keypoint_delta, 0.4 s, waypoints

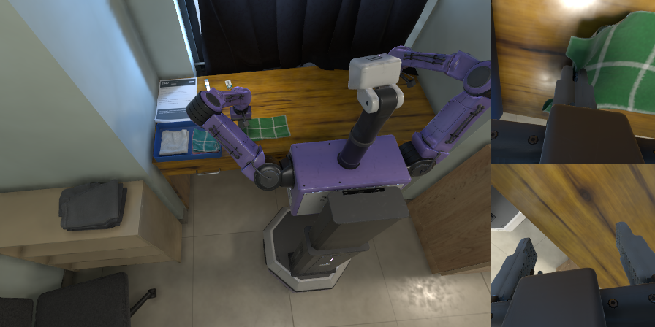R 523 966 840, -8 100 3, 43 0 90, 90. L -71 1124 807, -5 100 -1, 100 5 8, 3. Base. Camera 1179, -4 88 47, 100 4 0

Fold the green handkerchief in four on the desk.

R502501500499499501499499501 L543486503433493496444484497 B500500500
